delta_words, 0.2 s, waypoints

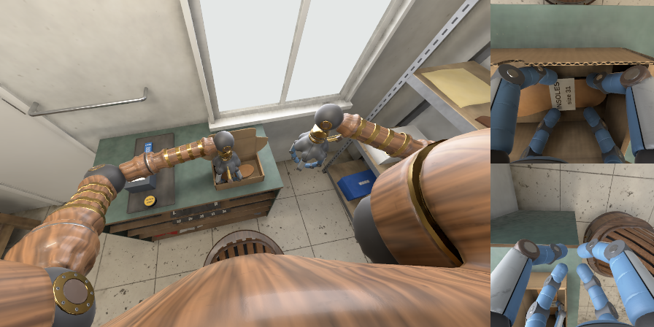R 261 671 389, 0 100 0, -52 0 -85, 28, tips 0 -24 179, 24 0 179, 0 24 179, -24 0 179. L -94 814 401, -3 100 -1, -54 -3 -84, 67, tips 0 42 178, 46 3 177, -2 -44 177, -42 -2 177. Base. Camera 841, 0 87 50, 100 0 0

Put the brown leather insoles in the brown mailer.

R right 0t500500500i500500500m500500500r500500500 L down 1 tipaway 0 open 8t500508501i504497501m502495501r493502501 B500500500
